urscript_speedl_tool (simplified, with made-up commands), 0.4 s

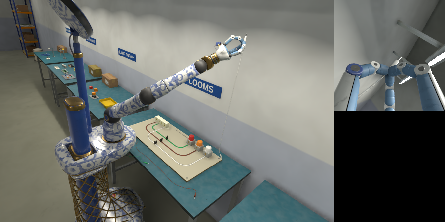R 400 133 1067, 80 -60 -10, -41 -40 -82, 0, tips 0 -9 133, 5 3 131, -7 5 134. Base. Camera 1022, 3 46 89, 100 -6 0

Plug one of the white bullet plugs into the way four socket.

speedl(in_tool([0.000, 0.000, 0.000, 0.00, 0.00, 0.00]), a=5)
rq_move(255)
set_thumb([0.000, 0.000, 0.000])
set_index([0.000, 0.000, 0.000])
set_middle([0.000, 0.000, 0.000])
set_base([-0.169, -0.106, 0.011])
